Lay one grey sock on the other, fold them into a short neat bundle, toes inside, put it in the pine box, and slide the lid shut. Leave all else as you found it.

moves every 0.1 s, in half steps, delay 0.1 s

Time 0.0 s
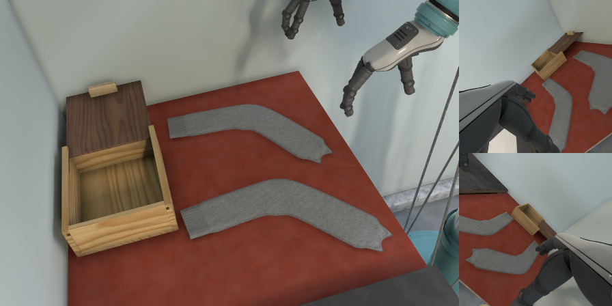C546 R538628462500600500404500472096t515488623i521606624m504606625e622572509 L555623394500600500596500528096t515512623i521394624m504394625e631586349

hold
R489504493t500506501i500494501m500494500 L493504493500506502500t500494501i500506501m500506500e492498485
R472508483500502502500t500511501i500489501m500488500 L484510484500514502500t500489501i500511501m500512500e481494459
R453514472500502504500t500511501i500488501m500488500 L471518472502522502500t500489501i500512501m500512500e474492445
R440518465500502504500t500512500i500488500m500488500 L462524465502528504500t500488500i500512500m500512500e479490441
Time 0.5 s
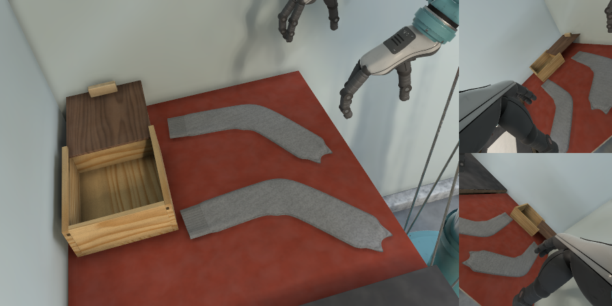C546 R535629460499600500404499473086t515496624i521597626m504598625e620574507 L553624392499600500598501521087t515504624i521403626m504402625e629586345

R432520460499502506500t500512500i500489500m500488500 L456526461501532506500t500488500i500511500m500512500
R428520458497504506500t500512500i500489500m500488500 L456526459501534506500t500488500i500511500m500512500
R428520458497504506500t500513500i500489500m500488500 L456526459502536504500t500487500i500511500m500512500
R430520458499502506500t500511500i500489500m500488500 L456528461502536504500t500496500i500502500m500501500
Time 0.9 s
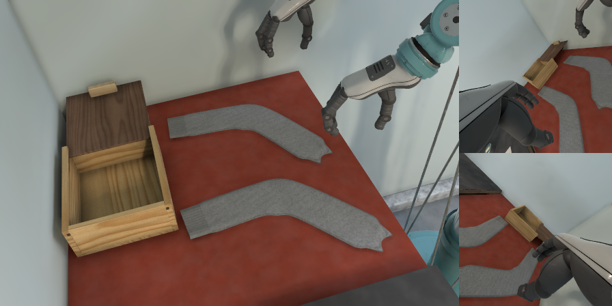C546 R520633451496600499403496475059t515510624i521583626m504584625e609580496 L544630384495600501600505498059t515490624i521417626m504416625e624583333

R430520460499502506500t500510500i500488500m500488500 L456528461501534506500t501486498i500508499m500504499
R428520460499504506500t500509500i500494500m500495500 L456528459503534506500t500499500i500504500m500504500
R428520460499504506500t500502500i500495500m500495500 L456528461503536506500t500497500m500505500
R430520460499504506500t500503500 L456526461501536506500t499499500i500502500m500501500
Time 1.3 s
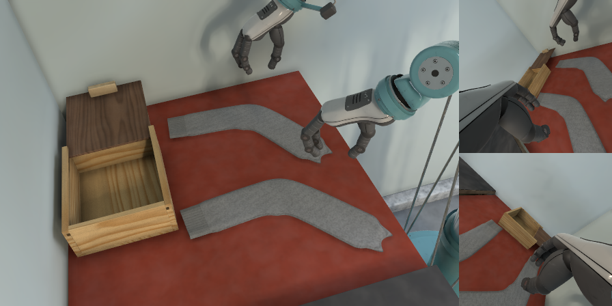C546 R505638442492600499403492477035t515522625i521572626m504572625e597582484 L534636375492600504596509472043t516481624i521424625m504422625e619578324

R432520460497502506500i500497499m500498499 L458526461502534504500t500486498i500509498m500503499
R432520460497502506500t501510498i500492498m500497499 L458526463502534504500t500501500i500501500m500501500
R442516465499502506500t500502500i500499500m500499500 L464522466502528504500t500503500i500498500
R455512473499502506500t500506499i500497500m500497500 L471516472502522504500t500507501i500495501
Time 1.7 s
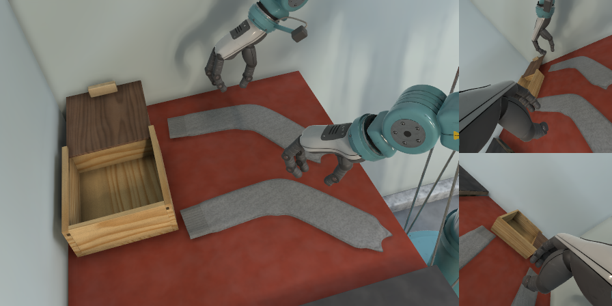C546 R490642434488599497403488479026t516527624i521566624m504569625e585580471 L525642367490599506585512449035t515477624i521428625m504424625e609570318

R474508485t499497501i500504501m500501501 L482508484502514502500
R489504495 L491502493
hold
Rt500498500 L502500502
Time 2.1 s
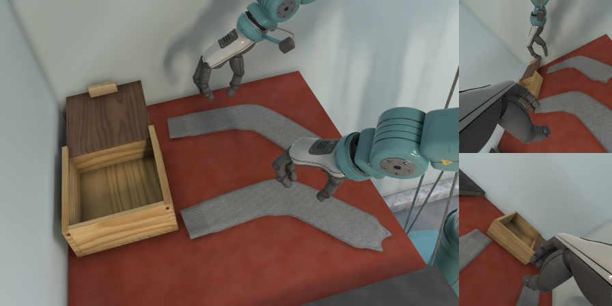C546 R485643431486599497403486480028t515525624i521568625m504569626e579578464 L522643364489599508581514442042t515482624i521425625m504424625e603564319

hold
hold
B499500498
B493497488
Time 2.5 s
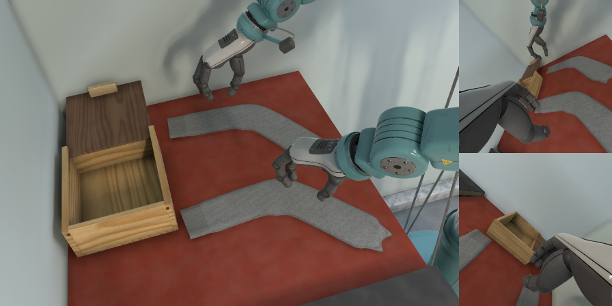C546 R485643431486599497403486480030t515524624i521569625m504569626e579578464 L522643364489599508581514443042t515482624i521425625m504424625e603564319

R502500500 B484494474
B479492465
B482494471
B492497486
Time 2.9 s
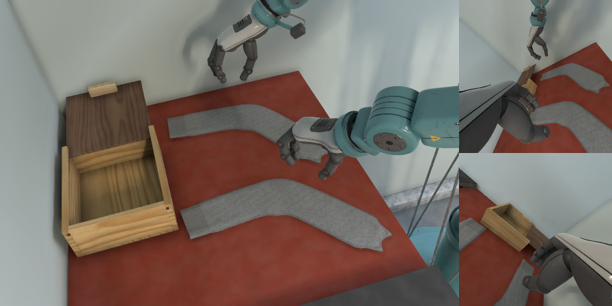C546 R494643448486599498402486488030t515524624i521569625m504569626e588578472 L525643379490599509576514436042t515482624i521425625m504424625e602564325

hold
hold
hold
hold
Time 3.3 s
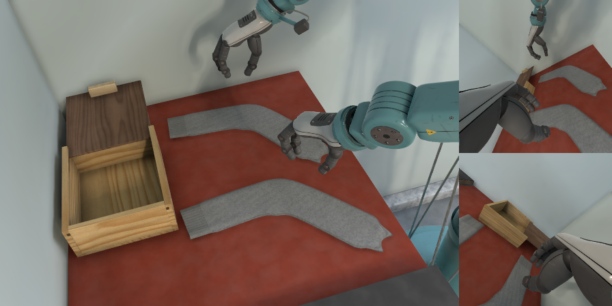C546 R494644449486599499402486489030t515524624i521569625m504569626e592578475 L525644379490599509575513435042t515482624i521425625m504424625e602564328

hold
hold
hold
hold
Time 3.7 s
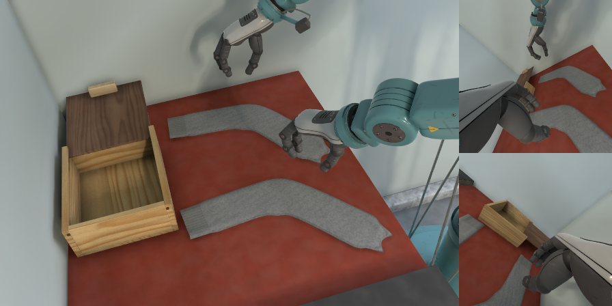C546 R495643450486599498402486489030t515524624i521569625m504569626e591578474 L526643380490599509575514435042t515482624i521425625m504424625e602564328

hold
hold
hold
hold
